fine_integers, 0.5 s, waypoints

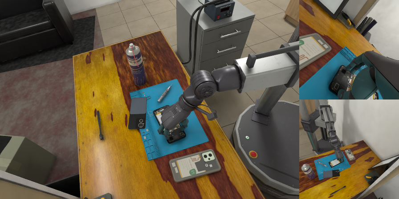R 482 -549 25, -1 0 -100, 77 -64 -1, 52, tips 15 14 122, 24 81 123, 6 81 123, -9 31 78, -18 32 70. Camera 762 -408 665, -47 -38 -80, -47 87 -13
48217,-54898,2513,-28403,-13328,81,5209,1540,1386,12201,2351,8131,12305,599,8057,12281,-862,3142,7844,-1797,3240,7020

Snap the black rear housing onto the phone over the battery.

48179,-54877,1817,-28410,-13329,79,5267,1451,1391,12186,2375,8118,12375,595,8078,12284,-863,3137,7774,-1747,3269,7053
